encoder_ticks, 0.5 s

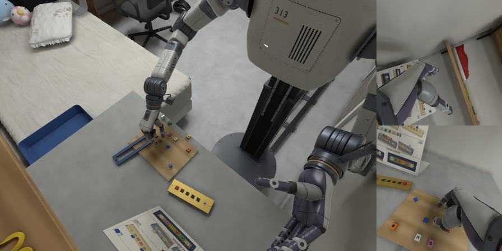R joints -10 46 -15 106 47 -38 25, 444 -264 858, 0 40 -92, 100 1 0, 15, tips 15 25 124, 15 68 125, 7 43 74, -10 41 66, -21 39 60. L joints 3 19 -9 142 -7 -57 131, 525 191 1257, 79 -59 14, -61 -75 26, 96, tips 15 12 123, 21 -106 124, 4 -106 125, -13 -107 122, -28 -104 102. Torso joints 838. Base. Camera 652 135 1642, -37 -38 -85, -68 73 -3
1930,2566,1872,3252,2580,1614,2338,15,15,25,124,15,68,125,7,43,74,-10,41,66,-21,39,60,2083,2265,1948,3660,1971,1401,3533,96,15,12,123,21,-106,124,4,-106,125,-13,-107,122,-28,-104,102,838,0,0,2048

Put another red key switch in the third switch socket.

1885,2599,1880,3183,2652,1711,2283,16,15,25,124,15,69,125,7,43,74,-10,41,65,-21,39,60,2083,2264,1948,3660,1971,1401,3533,96,15,12,123,21,-106,124,4,-106,125,-13,-107,122,-28,-104,102,838,0,0,2048
